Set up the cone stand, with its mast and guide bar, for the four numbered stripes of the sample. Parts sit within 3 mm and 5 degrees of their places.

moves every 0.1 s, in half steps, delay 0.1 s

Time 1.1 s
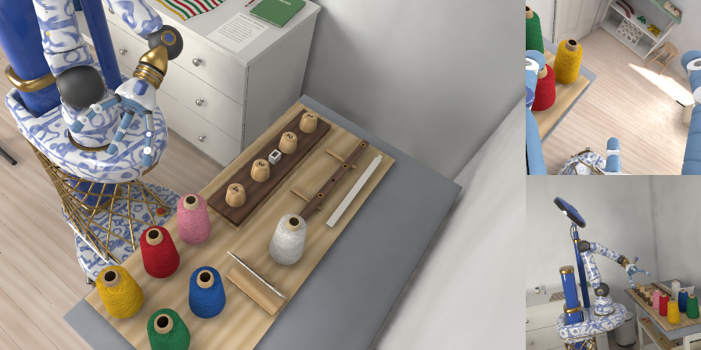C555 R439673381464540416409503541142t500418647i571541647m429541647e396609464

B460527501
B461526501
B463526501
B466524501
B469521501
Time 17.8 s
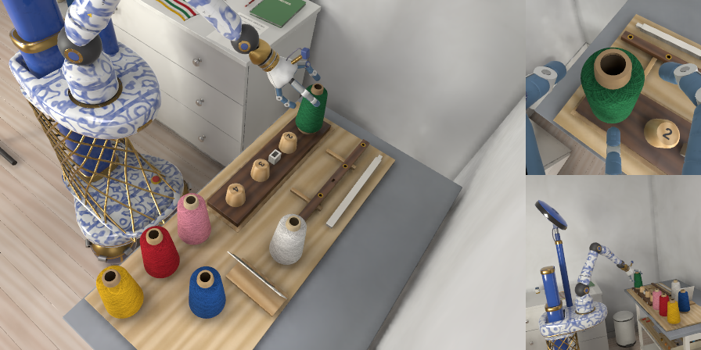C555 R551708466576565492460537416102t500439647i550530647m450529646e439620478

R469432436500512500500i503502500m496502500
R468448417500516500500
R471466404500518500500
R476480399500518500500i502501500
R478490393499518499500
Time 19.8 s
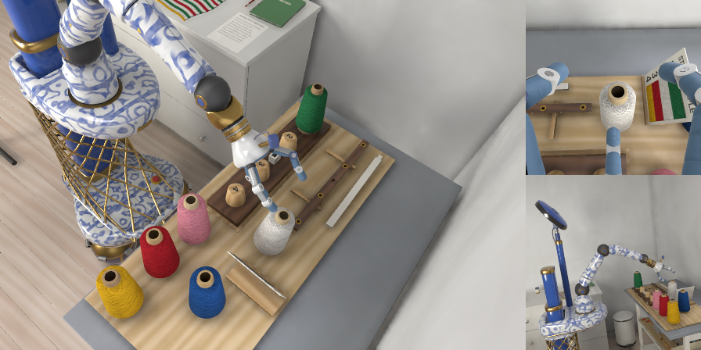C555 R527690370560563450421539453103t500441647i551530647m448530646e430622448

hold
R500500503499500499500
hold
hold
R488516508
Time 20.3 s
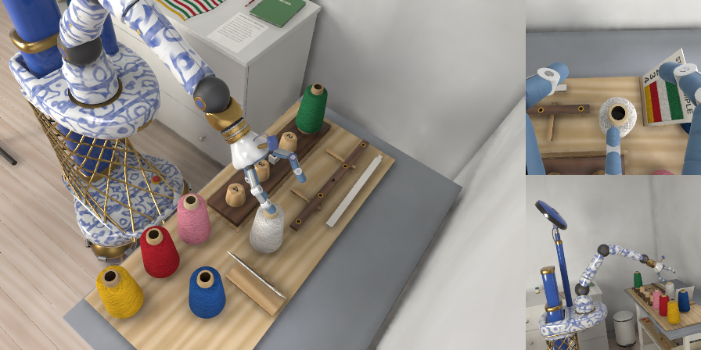C555 R527690368560562450421539453103t500441647i551530647m448530646e430623448

R475538515503502500500
R467564519
R470584516
R483594506
R497590497501500501500
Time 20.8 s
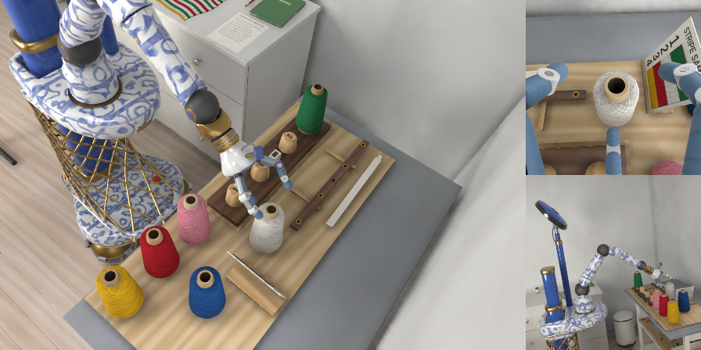C555 R520705372560563450420540455103t500441647i551530647m448530646e430622448

R507574493
R508554494
R506530497
hold
hold
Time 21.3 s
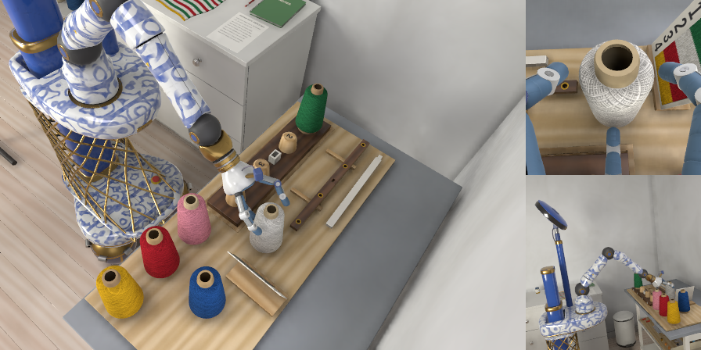C555 R522720371559563450420539455103t500441647i551530647m448530646e436629443

hold
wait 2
Rt500516500i486492500m505497500
hold
Rm504498500
Ri493496499
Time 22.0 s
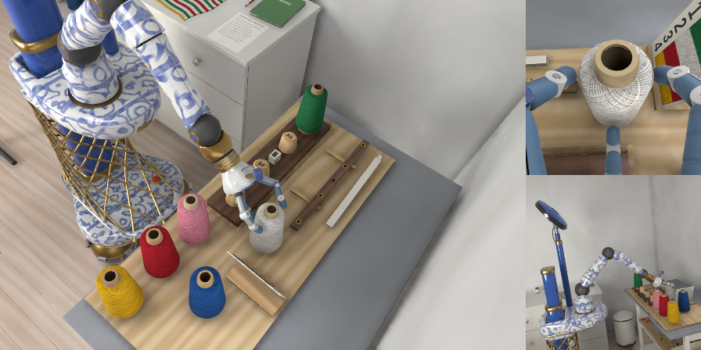C555 R521720371559563450420539455091t500449647i545526647m451528646e436629443

Rt500505499i492494498
Rt500508499i489492498
Rt500511498i488490498
Rt500513498i487489498
Rt500514498i487487498
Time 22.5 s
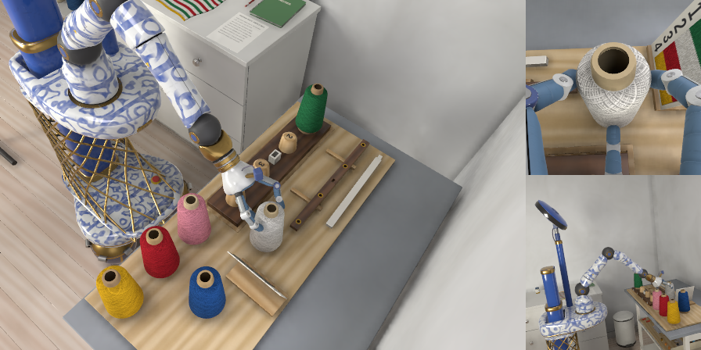C555 R522720371559563450420539455080t500455647i538524646m453527646e436629443

Rt500515498i486485498
hold
hold
R500480503
R502458513500498500500
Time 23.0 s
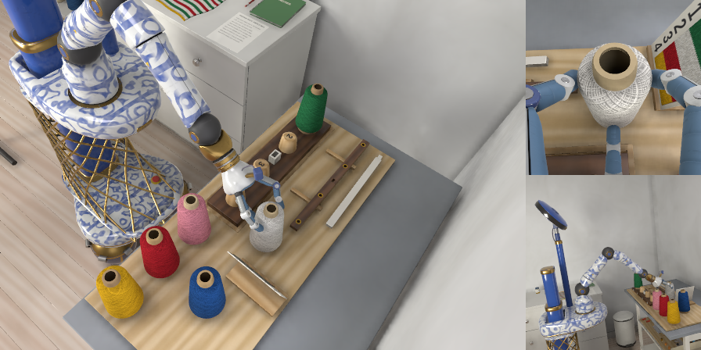C555 R521719371559563450420539455079t500457647i538524648m453527646e436629443

R507440539500494500500
R513434566500488500500
R520444585500484500500
R519460595500482500500
R522468601500482500500
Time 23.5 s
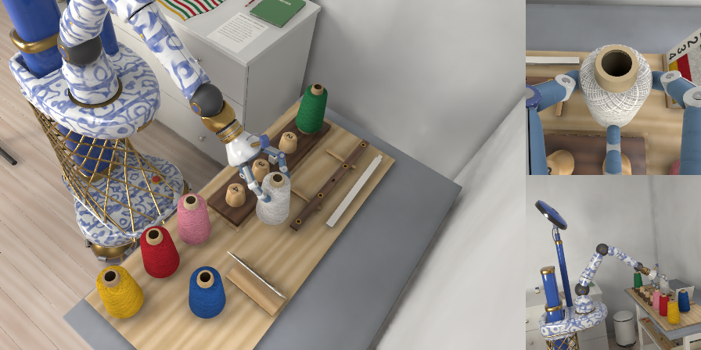C555 R525705386564563456424539447079t500458647i537525648m453527646e430621451

R522468604500482500500
R522468604500482500500
R522470601501482499500
R522470601501480499500
R520470602500480500500
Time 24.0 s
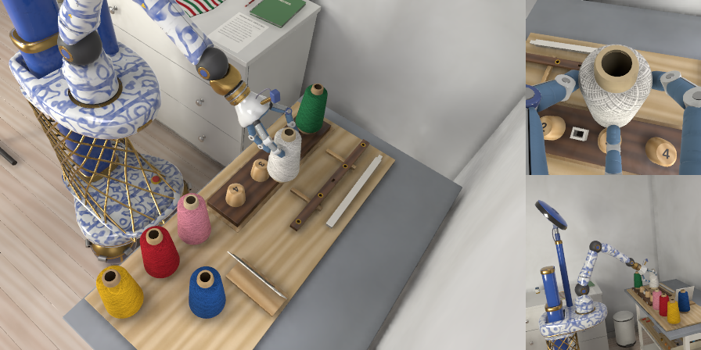C555 R531697413570563467434540436079t500458647i537525648m453527646e425615463

R522468604500480500500
R522472604500482500500
R522490598500482500500
R520508591500484500500
R513528560501488501500
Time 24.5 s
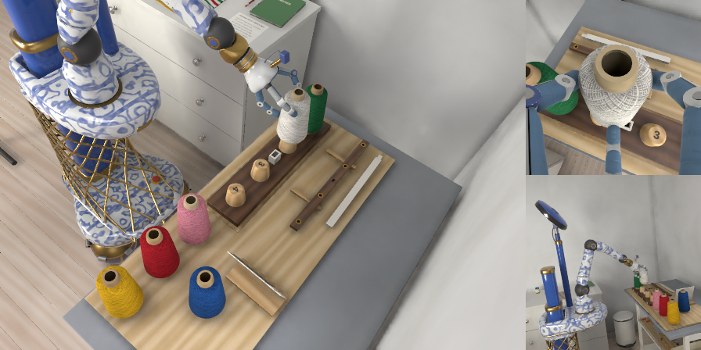C555 R536692440575563479446539425079t500458647i537525648m453527646e422612472

R506536529
R502526507501498499500
hold
hold
hold
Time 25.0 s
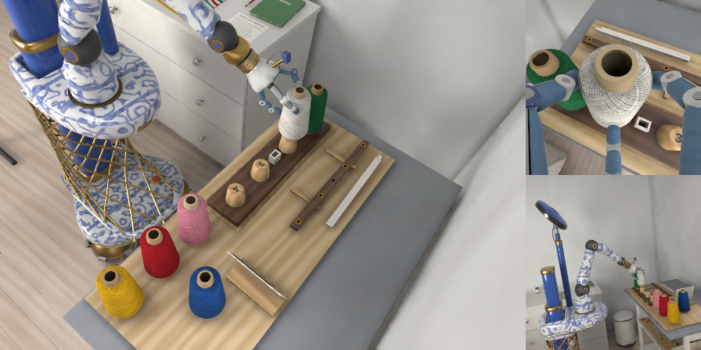C555 R538698446576563482449540424079t500458647i537525648m453527646e425613473

R497514497497500503500
R496530496496500504500
R496544499
R497550500499500501500
R499548499
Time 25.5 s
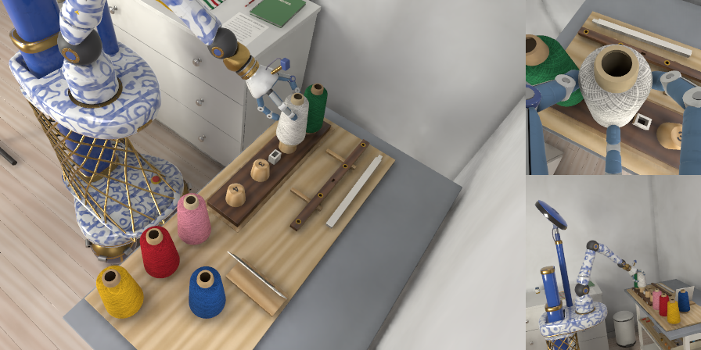C555 R537705446574564481448537423079t500458647i537525648m453527646e428614473

R500540500
R500530500
R499520501
R497510500
hold
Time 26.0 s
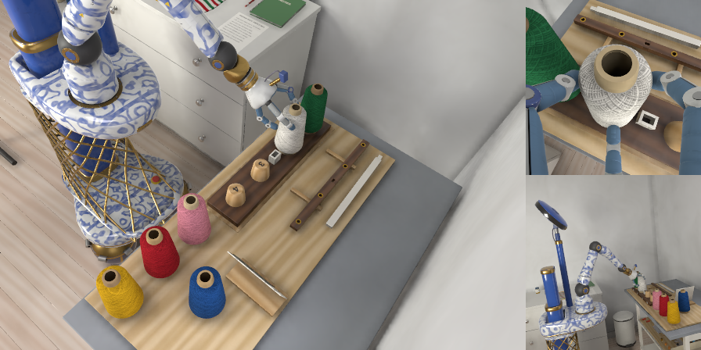C555 R537714446574564481448537423079t500458647i537525648m453527646e433617472

hold
hold
Rt500476499i515509500m495503500
Rt500466496i522513498
Rt500467495i522514498m496502500
Rt500489498i511505498
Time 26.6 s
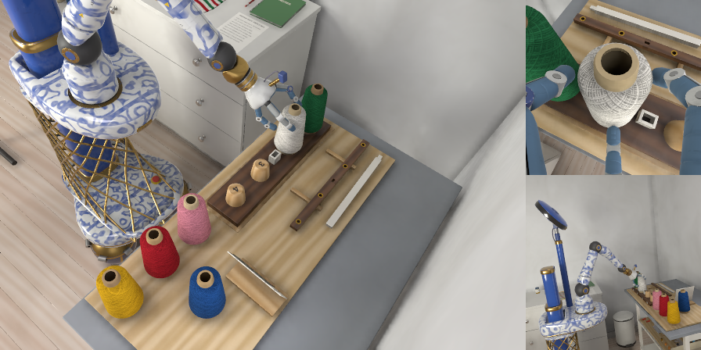C555 R537714446574564481448537423101t500439647i547530648m450529647e433617472

Rt500508502i499497499
Rt500514503i494494500
Rt500511502i494495500
Rt500506501
hold
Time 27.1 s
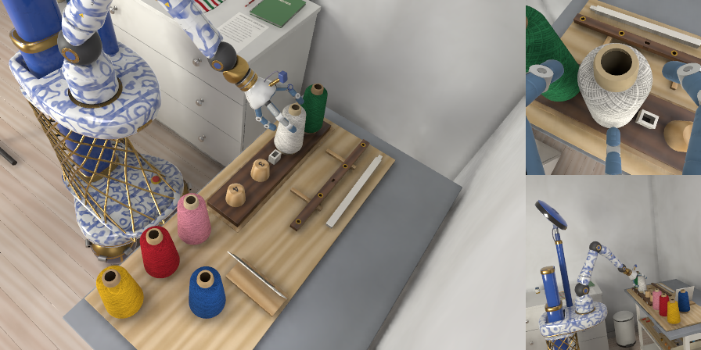C555 R537714446574564481448537423108t500436646i554532646m449530647e433617472

hold
hold
hold
R493480499t500498500i499498500m501499500
R483458495501504501500t500503500i493495500m507496500
R462442479503510503500t500500499i500499500m499500500
